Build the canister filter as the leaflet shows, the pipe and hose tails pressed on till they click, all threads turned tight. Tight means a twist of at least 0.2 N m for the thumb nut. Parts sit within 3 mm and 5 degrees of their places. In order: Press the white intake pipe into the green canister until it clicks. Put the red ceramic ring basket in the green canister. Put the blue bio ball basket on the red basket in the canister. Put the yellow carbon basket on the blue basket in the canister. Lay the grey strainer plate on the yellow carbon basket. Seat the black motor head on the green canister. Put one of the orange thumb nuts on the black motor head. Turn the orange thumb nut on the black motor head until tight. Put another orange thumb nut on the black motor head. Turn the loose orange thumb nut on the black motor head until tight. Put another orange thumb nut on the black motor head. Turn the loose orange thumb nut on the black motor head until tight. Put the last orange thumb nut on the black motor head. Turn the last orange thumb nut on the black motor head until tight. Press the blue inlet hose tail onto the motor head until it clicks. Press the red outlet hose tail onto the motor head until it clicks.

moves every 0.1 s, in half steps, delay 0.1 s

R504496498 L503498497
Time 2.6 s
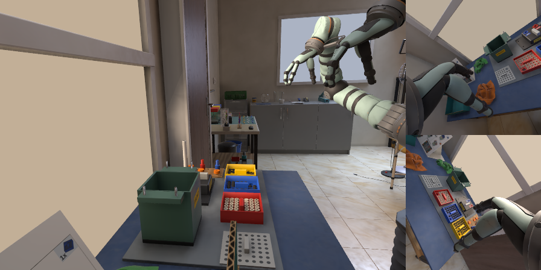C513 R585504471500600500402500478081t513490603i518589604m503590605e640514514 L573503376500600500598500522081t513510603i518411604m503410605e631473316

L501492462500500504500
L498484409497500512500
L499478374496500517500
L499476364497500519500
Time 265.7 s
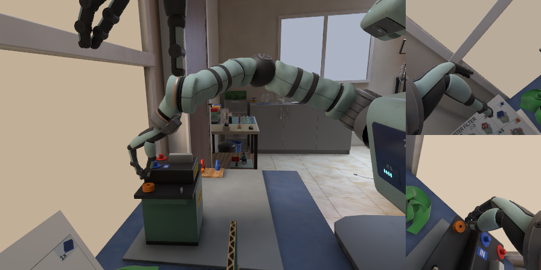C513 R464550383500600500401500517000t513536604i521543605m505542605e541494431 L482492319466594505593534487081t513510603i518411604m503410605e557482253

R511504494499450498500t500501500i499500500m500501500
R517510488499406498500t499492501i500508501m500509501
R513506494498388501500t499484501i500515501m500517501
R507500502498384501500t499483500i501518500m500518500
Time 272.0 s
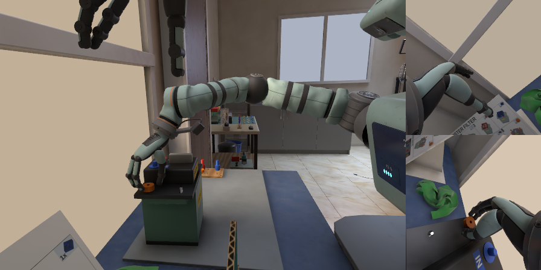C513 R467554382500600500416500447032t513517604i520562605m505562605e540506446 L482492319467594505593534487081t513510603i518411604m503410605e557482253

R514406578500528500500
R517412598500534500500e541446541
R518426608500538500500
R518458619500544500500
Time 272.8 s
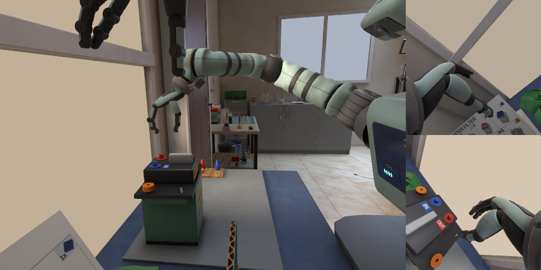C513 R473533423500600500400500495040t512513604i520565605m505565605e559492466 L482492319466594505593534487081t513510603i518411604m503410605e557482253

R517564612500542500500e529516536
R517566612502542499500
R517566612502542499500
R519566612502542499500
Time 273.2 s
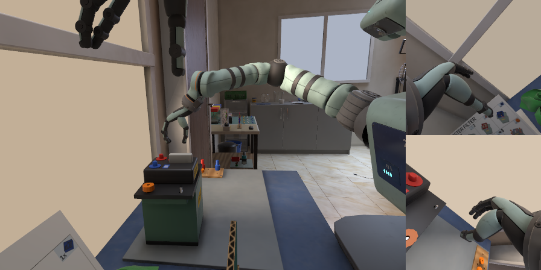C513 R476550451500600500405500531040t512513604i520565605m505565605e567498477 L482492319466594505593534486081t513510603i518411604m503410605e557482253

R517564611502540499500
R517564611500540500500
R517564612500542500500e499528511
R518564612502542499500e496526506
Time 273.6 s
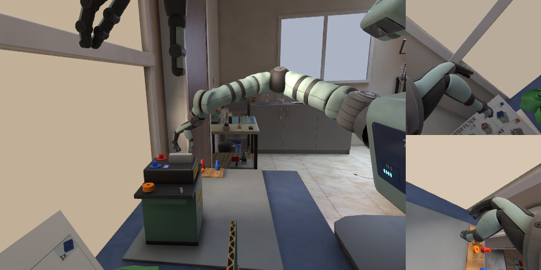C513 R480563473500600499417500556040t512513604i520565605m505566605e570502480 L482492319466594505593534486081t513510603i518411604m503410605e557482253

R517564611503542501500e486530503
R517564611503542501500
R516558602500538500500
R511534562500522500500
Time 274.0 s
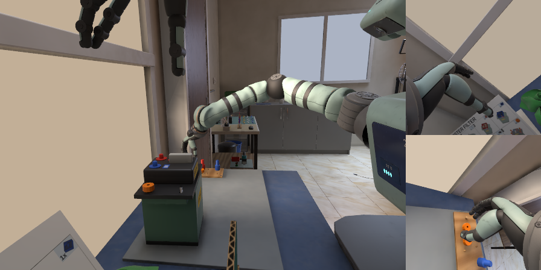C513 R484580501500600500442500582040t512513604i520565605m505566605e568511482 L482492319466594505593534487081t513510603i518411604m503410605e557482253

R504508518503508501500
hold
hold
R501496497
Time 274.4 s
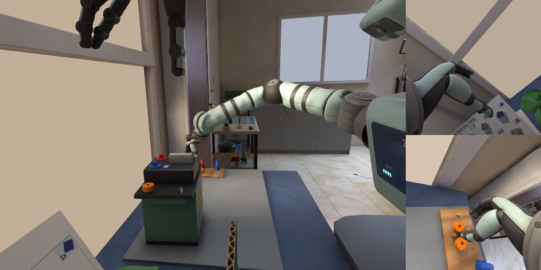C513 R484583506500600500448500586040t512513604i520565605m505566605e567512482 L482492319466594505593534486081t513510603i518411604m503410605e557482253

hold
R502512499
R501536497
R499548496
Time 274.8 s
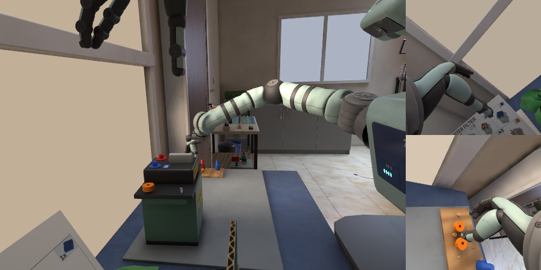C513 R484584506500600500448500585040t512513604i520565605m505566605e567513482 L482492319466594505593534486081t513510603i518411604m503410605e557482253

R501544497
R502528499
R501510497
hold
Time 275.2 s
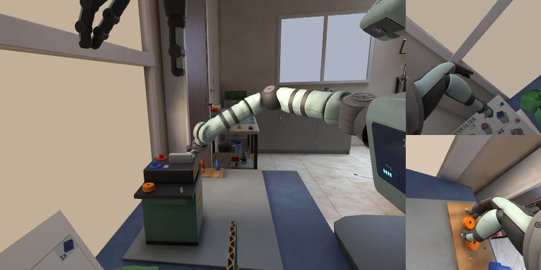C513 R484594506500600500448500585040t512513604i520565605m505566605e564518481 L482492319466594505593534486081t513510603i518411604m503410605e557482253

R504496499
hold
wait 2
R501496496
hold
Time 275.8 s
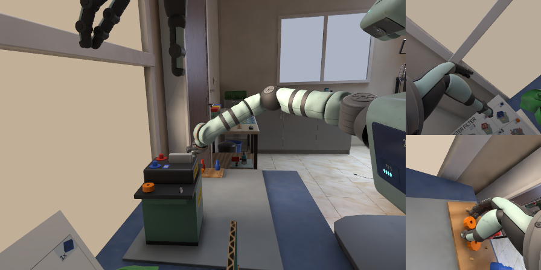C513 R484595506500600500448500585040t512513604i520565605m505566605e564518481 L482492319466594505593534487081t513510603i518411604m503410605e557482253

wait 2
Rt500505500i500495500m500496500
hold
Rt500505500m500496500
Rt500504500i500496500m500496500
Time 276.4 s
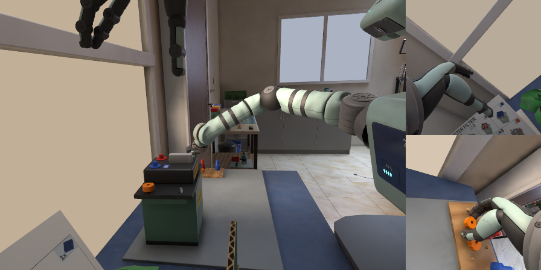C513 R484594506500600500448500585034t513516604i520562605m505563605e564518480 L482492319466594505593534486081t513510603i518411604m503410605e557482253

Rt500504500m500496500
Ri500497500m500496500
Rt500504500i500497500m500496500
Rt500504500i500497500m500496500
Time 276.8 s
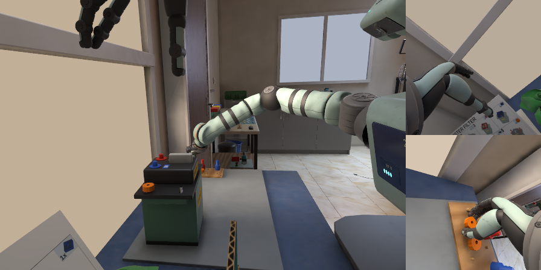C513 R484594506500600500448500585026t513519604i520558605m505558605e564518480 L482492319466594505593534487081t513510603i518411604m503410605e557482253

Rt500499500i500497500m500496500
Rt500499500i500497501m500496501
Ri500497501m500501500
Ri500496500m500501500
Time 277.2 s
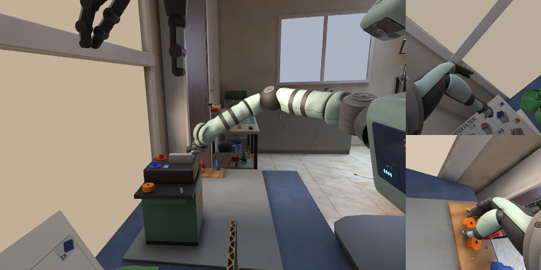C513 R484594506500600500448500585024t513519605i520555605m505555605e564518480 L482492319466594505593534487081t513510603i518411604m503410605e557482253

Ri500494500
Rt500502500i499498500m500499500
Rt500510498i499495498m500495498
Rt501516496i498492497m500492497
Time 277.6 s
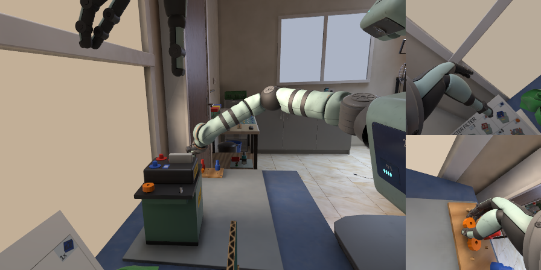C513 R483594506500600500448500585023t513519605i521552606m505556605e564518480 L482492319466594505593534486081t513510603i518411604m503410605e557482253

Rt501520494i498490496m499491496
Rt501520494i498490496
R503480497500498500500i498489496m499491497
R504450492500494500500t500519494
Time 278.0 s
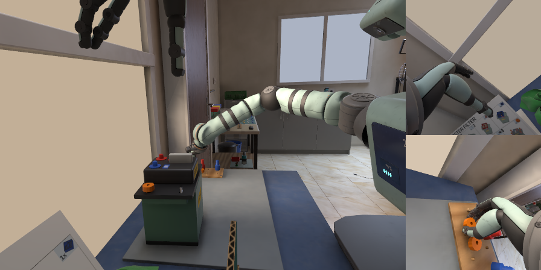C513 R483595506500600500448500585017t514522604i520551605m505553604e564518480 L482492319466594505593534487081t513510603i518411604m503410605e557482253

R498428465500480500500t500516495i499491497m500493497e514462504
R490426421500456500500t500513497i499493498m500494498e516458503
R484430391498440501500t501514497
R482432386500436500500t502516495i498492497m500492497
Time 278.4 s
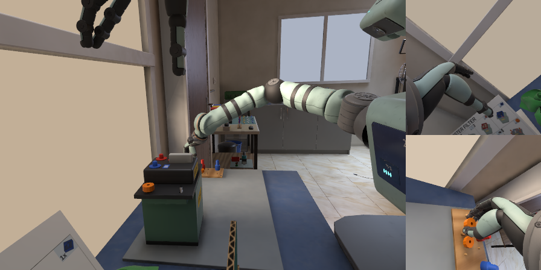C513 R482582497500600500434499575017t512522604i521551605m505553605e568510482 L482492319466594505593534486081t513510603i518411604m503410605e557482253

R482432386499434498500t502519494i498491497m500491496
R483432383497434499500i498490497
R482434381498434501500
R482438379498432501500e478484480
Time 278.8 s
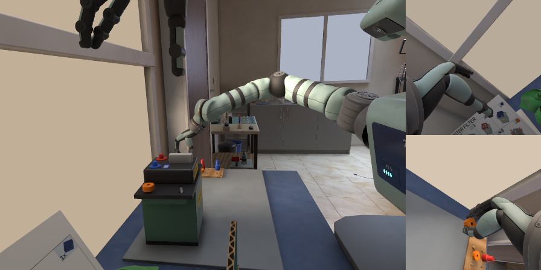C513 R478568472500600500406500535017t512523604i520551605m505553605e571505482 L482492319466594505593534486081t513510603i518411604m503410605e557482253

R483446377498430501500
R482452375498430501500
R480460374497428499500
R480468374497428499500
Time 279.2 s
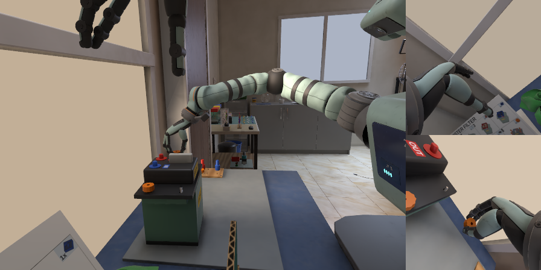C513 R474556446500600500401500484017t512522604i520550606m505553605e565503477 L482492319466594505593534487081t513510603i518411604m503410605e557482253

R485476401498444501500
R496488453498474501500
Rt502516495i498492497m500492497
R504496501t502513496i498493497m500493497
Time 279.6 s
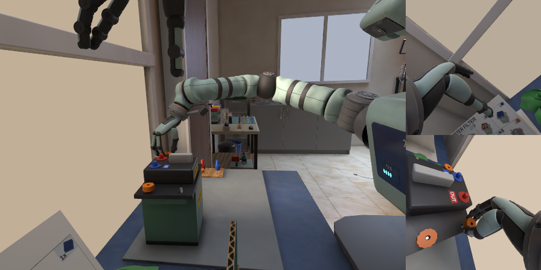C513 R470552426501600500415500447017t512522604i520550606m505553605e556506471 L482492319467594505593534487081t513510603i518411604m503410605e557482253

hold
hold
hold
R500498500
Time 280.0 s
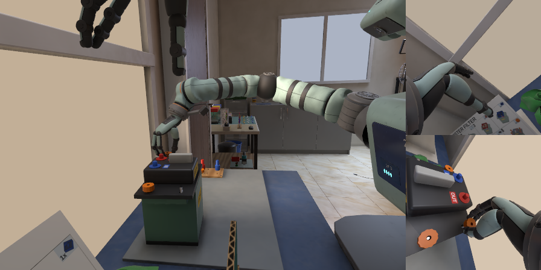C513 R471552426500600499415500447018t513522604i520550605m505553605e556506470 L482492319466594505593534487081t513510603i518411604m503410605e557482253

hold
R503498501
hold
hold
R502502499501500502500
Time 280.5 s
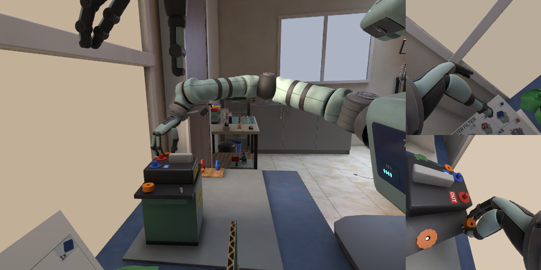C513 R470552426500600499415500448018t513522604i519551605m505553605e556506470 L482492319466594505593534487081t513510603i518411604m503410605e557482253

R501506497
R502510499
R502512499
R502512499
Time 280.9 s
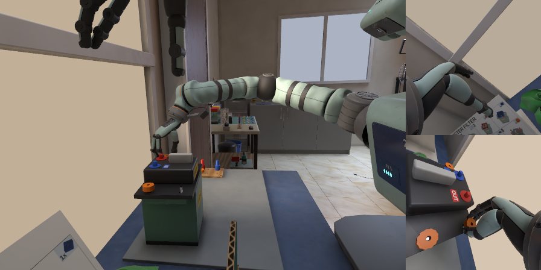C513 R470554426500600500415500448018t513522604i519551605m505553605e556507471 L482492319466594505593534487081t513510603i518411604m503410605e557482253

R502510499i499494498
R504506501
R503500501
Rt502516496i499492498
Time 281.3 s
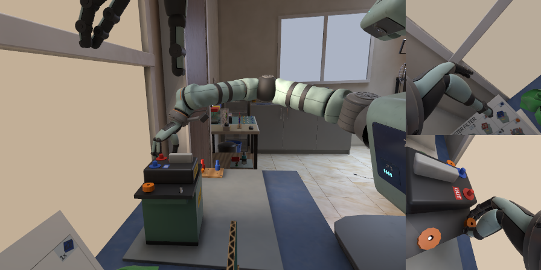C513 R470556426500600500415500448018t513522604i520551605m505553605e556508471 L482492319466594505593534487081t513510603i518411604m503410605e557482253

Rt502518495i499491497m499492497
R502500499500506500500t502519494i499490497m499491496
R502500499502534499500e501474491
R502500499502566499500t502519494
R502500499500580500500i498491497
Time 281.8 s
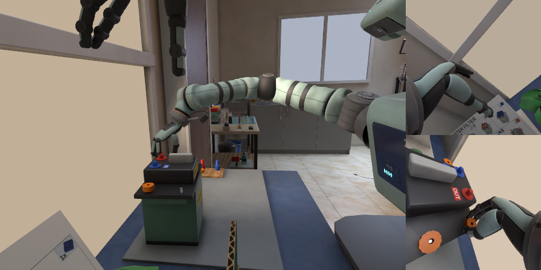C513 R470556426500600500407500464017t513522604i521550605m505553604e556503469 L482492319466594505593534487081t513510603i518411604m503410605e557482253

R503500501500582500500
R501500502500582500500e480456448
R501500502500582500500
R503500501500584500500
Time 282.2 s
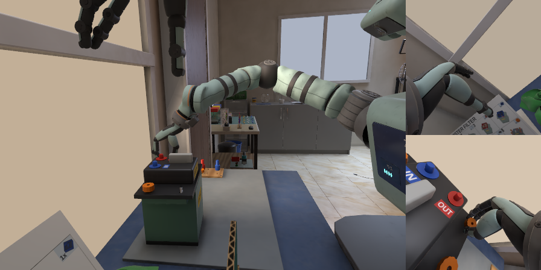C513 R470556426500600500401500516017t512523604i520550605m504553604e554495462 L482492319466594505593534487081t513510603i518411604m503410605e557482253

R503500501502584499500
R503500503502584499500
R505500502503584501500
R504500501503582501500
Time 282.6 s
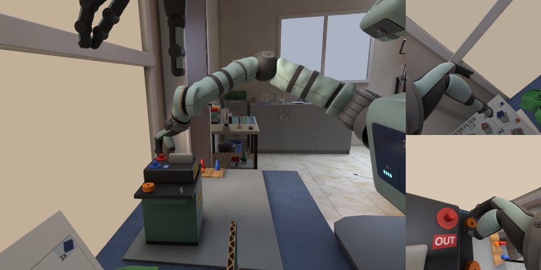C513 R469556426500600499430501571017t512523604i520550605m504553604e548490448 L482492319466594505593534487081t513510603i518411604m503410605e557482253

R504500501502582499500
R504500501500584500500
R504500501500576500500e465550434
R506500498500546500500
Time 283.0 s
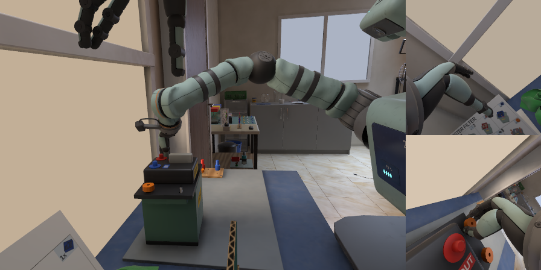C513 R469556426500600500485500599017t512523604i520551605m504553604e541493431 L482492319466594505593534487081t513510603i518411604m503410605e557482253

R506500498500516500500
R506500498500504500500
hold
Rt503514496i498492497m500492497
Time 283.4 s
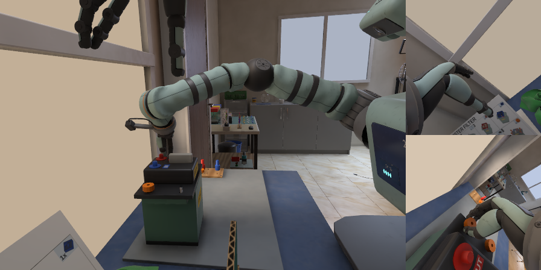C513 R470556427499600500506500600017t512523604i521551606m504553604e539497426 L482492319466594505593534487081t513510603i518411604m503410605e557482253

R506498498500498500500t501505499i499497499m500497499
R506494498500496500500t500499500i500501500m500501500
R506494498499494498500t499499500i500501500
R506494498500490500500t499498500i500501500m500502500
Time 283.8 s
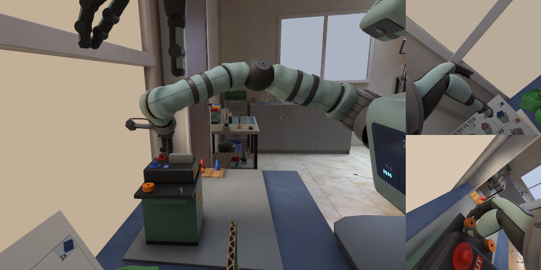C513 R470556426500600501504499600019t513522604i521552606m505554605e539496426 L482492319466594505593534487081t513510603i518411604m503410605e557482253

R506486498500476500500t500498500i500501500m500502500
R506478498498462501500t500495500i500505500m500504500
R506476498498452501500t500497500i499507499m500504500
R504480501500450500500t500499500i499507498
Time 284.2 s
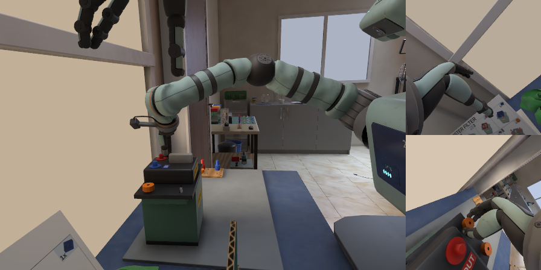C513 R470554426500600500487500599025t513520604i521556606m505558605e541492431 L482492319466594505593534487081t513510603i518411604m503410605e557482253

R503488501500468500500i499503499m501501500
hold
R501498502500498500500i500499500
hold
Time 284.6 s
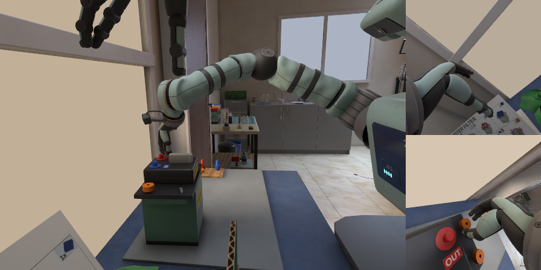C513 R470552426500600500463500593030t513518604i520561605m505560605e544490437 L482492319466594505593534487081t513510603i518411604m503410605e557482253

R504496501i500499500
R504496501498494501500t500502500m500498500
R505496502498464501500t500504500i500497500m500495500
R505498502500430500500i500496500
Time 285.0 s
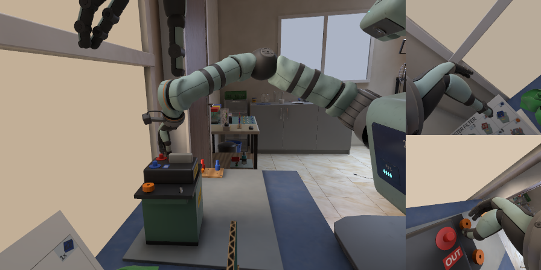C513 R470551426500600500461500592029t513519604i520560605m506560605e545489438 L482492319466594505593534487081t513510603i518411604m503410605e557482253

R505498502500414500500t500503500m500495500
R503498503498412501500t500503500i500497500m500496500
R503496503498412501500i500497500
R503496503498410501500t500503500i500497500
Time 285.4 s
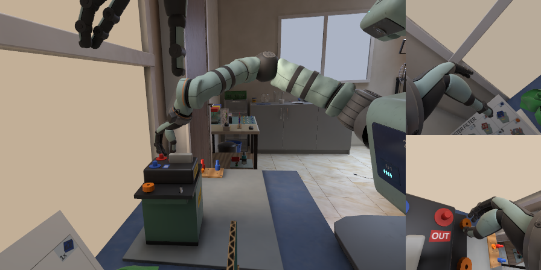C513 R471551426500600500412500548019t513523604i520556605m506554605e553493459 L482492319466594505593534486081t513510603i518411604m503410605e557482253

R503498501498410501500t500499500i500501500
R501498502498412501500t500504499i500499500m500497499
R501504504498412501500t500501500m500500501
R501510502498426501500t500504499m500498499e497542516
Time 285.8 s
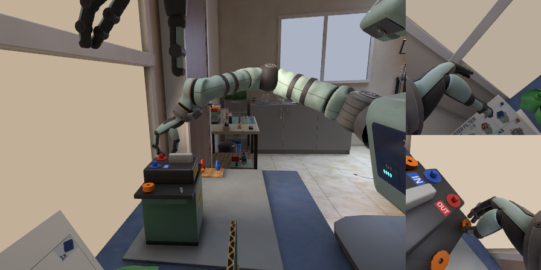C513 R471551426500600500400500490017t513524604i520555605m506552605e556500468 L482492319466594505593534487081t513510603i518411604m503410605e557482253

R503510501498498501500t501510497i499495499m499496498e495502498
R503506497499574498500t500499500i500499500m500501500
R505504496501608497500t500501500m500500501
R503504497500618500500t501506498i500497499m500496499
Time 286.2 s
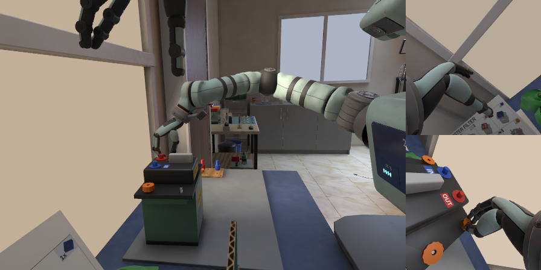C513 R471553426501600500400501497010t513529603i520553605m505550604e555498466 L482492319466594505593534487081t513510603i518411604m503410605e557482253

R502504499500618500500t502515495i499493498m500492498
R501504502502618499500i499493498m500491497e452466392
R503504501502620499500t501509497m499493498
R506502498502620499500t498487505i500502502m500506503
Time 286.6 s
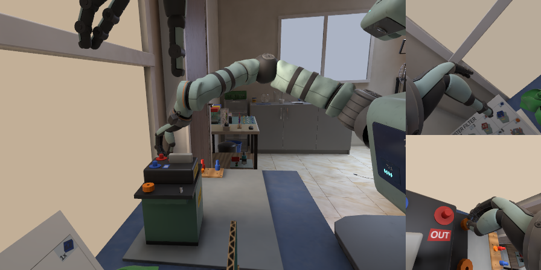C513 R470553426500600499426501568000t514539600i520551604m505547603e549491451 L482492319467594505593534487081t513510603i518411604m503410605e557482253

R506500498502618499500m500508503
R503496497502600499500i500503502e454556402
R504494499500518500500t499493502m500505501
R505490502500432500500
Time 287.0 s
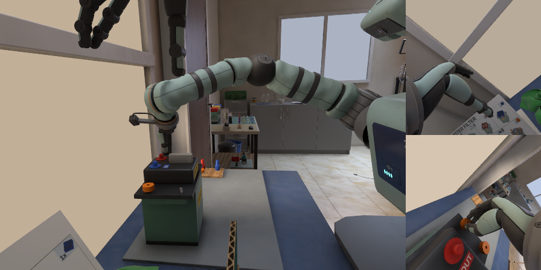C513 R470553426500600500502500600010t513529604i520552606m505551605e540495428 L482492318466594505593534487081t513510603i518411604m503410605e557482253

R506490504500392500500
R507490502498384501500i500500499
R504494501498384501500i500499499
R503498501498384501500m500499500
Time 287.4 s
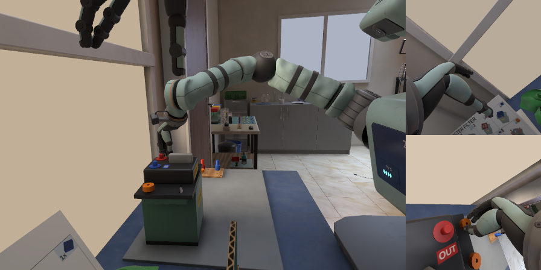C513 R471551426500600500430500572015t512526605i520553606m505553605e549493453 L483491319466594505593534486081t513510603i518411604m503410605e557482253

R501498502498382501500
R501498504498384501500
R502504506498384501500
R501510504498400501500
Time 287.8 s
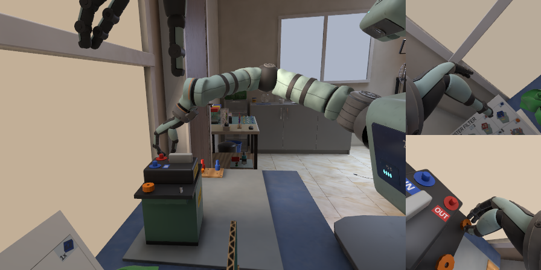C513 R471552426501600501400501502014t512526605i520553605m505553605e555501467 L482492319466594505593534487081t513510603i518411604m503410605e557482253

R501510502498482501500
R502508499498570501500
R504506499499610498500e482446453
R502504499499618498500m500501501
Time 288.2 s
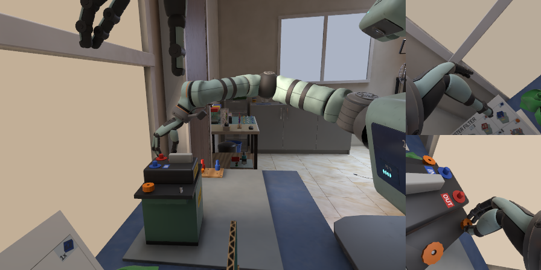C513 R471553426500600500401500486014t512526605i520553605m505552604e556504470 L482492319466594505593534487081t513510603i518411604m503410605e557482253

R500506500500620500500
R501506502500620500500
R501504502502620499500m501501502
R503504501502620499500
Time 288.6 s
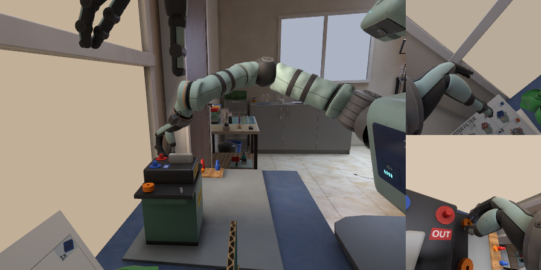C513 R470553426500600499426501568014t512526605i520553605m505552604e549494453 L482492319466594505593534487081t513510603i518411604m503410605e557482253

R503502501502620499500m501503503
R503498501502602499500
R503492501501520502500m500504503
R504488501501432502500m500504502
